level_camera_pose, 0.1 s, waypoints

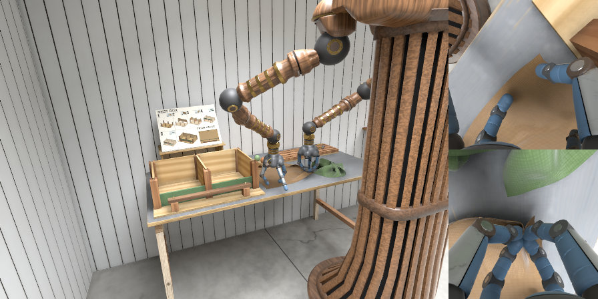R 503 645 1506, 0 100 0, -47 0 -88, 2, tips 0 -12 173, 11 0 172, 1 9 172, -9 -2 171. L 256 647 1377, 0 100 0, -96 0 -29, 60, tips 0 40 179, 146 0 158, 0 -39 179, -144 0 160. Base. Camera 683, -2 30 96, 100 7 0
R626661626500600500453500412002t500500500i500500500m500500500r500500500 L564662594500600500404500471060t500500500i500500500m500500500r500500500 B500500500

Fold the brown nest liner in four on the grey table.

R626661626500600500454501411000t500518487i473500479m499473479r526502480 L564663594500600500404500471060r498500498
